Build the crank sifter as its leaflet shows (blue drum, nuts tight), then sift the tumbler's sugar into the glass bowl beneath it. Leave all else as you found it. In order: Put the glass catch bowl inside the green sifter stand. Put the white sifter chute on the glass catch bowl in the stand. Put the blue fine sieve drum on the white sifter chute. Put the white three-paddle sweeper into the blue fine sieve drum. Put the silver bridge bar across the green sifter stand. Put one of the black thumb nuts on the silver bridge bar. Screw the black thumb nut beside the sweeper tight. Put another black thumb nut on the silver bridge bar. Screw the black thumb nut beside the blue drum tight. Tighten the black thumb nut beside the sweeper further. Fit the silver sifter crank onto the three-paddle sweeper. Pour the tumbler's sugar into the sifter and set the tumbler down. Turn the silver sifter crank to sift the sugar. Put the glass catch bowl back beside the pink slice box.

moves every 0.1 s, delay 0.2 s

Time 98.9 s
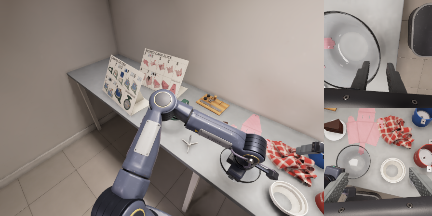C541 R612593305521586546591500458110e608554201 L576660323510599511431515429030e502588352 E535542

L500511500e502510503
L500509500
hold
L499501500
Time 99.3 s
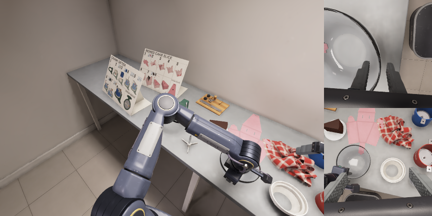C541 R612593305521586546591500458110e608554201 L577667324510599511431515429030e503592353 E535542

hold
hold
L499499500500500500470
hold
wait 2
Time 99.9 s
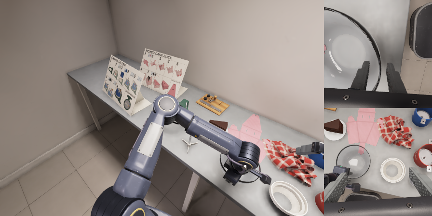C541 R612594305521586546591500458110e608554201 L577668324510599511431515429029e503592353 E535542

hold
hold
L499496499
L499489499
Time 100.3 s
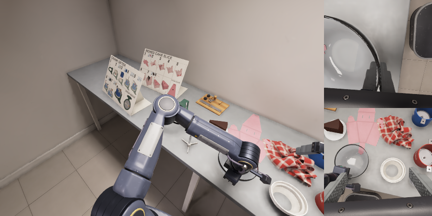C541 R612594305521586546591500458110e608554201 L577668324510599511431515429005e503592353 E535542

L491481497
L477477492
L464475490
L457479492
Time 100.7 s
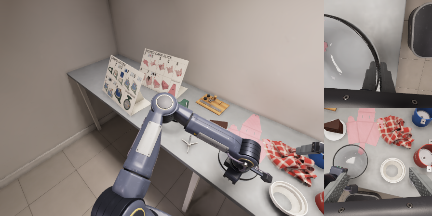C541 R612594305521586546591500458110e607554201 L572662322510599510431514429010e499588353 E535542

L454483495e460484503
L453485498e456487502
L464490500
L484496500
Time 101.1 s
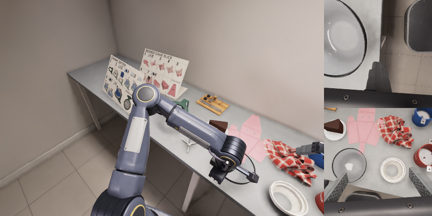C541 R612593305521586546591500458110e608554201 L554654320511599511431515429000e482579353 E535542

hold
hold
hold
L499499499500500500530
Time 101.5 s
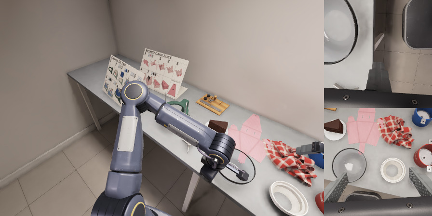C541 R612593305521586546591500458110e608554201 L550653320510599511431515429000e478578353 E535542

hold
hold
hold
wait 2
L501500500
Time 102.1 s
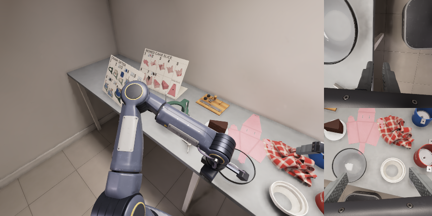C541 R612593305521586546591500458110e608554201 L550653320510599511431515429030e478578353 E535542

L517501500
L537502501
L544508501
L539515502
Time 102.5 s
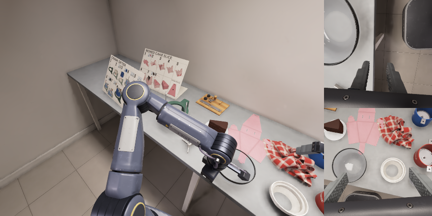C541 R612593305521586546591500458110e608554201 L556653320510599510431515429030e487580353 E535542

L525522502e526520501
L511525502
L502521502
L500515501
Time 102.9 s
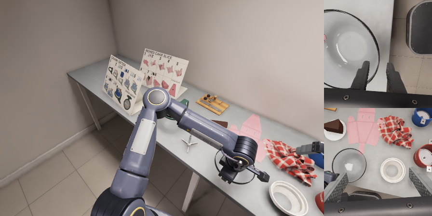C541 R612593305521586546591500458110e608554201 L570661322509599511431514429030e498587353 E535542

L500511500
L500509501
L499505501
hold
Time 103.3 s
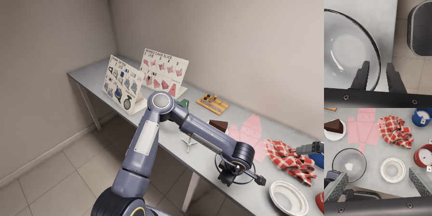C541 R612593305521586546591500458110e608554201 L570667322510599511431515429030e499590354 E535542

hold
hold
L499499499500499500470
hold
hold
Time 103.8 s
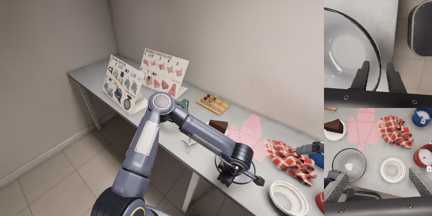C541 R612593305521586546591500458110e608554201 L570668322510599511431515429030e499590354 E535542

hold
hold
hold
L500497499
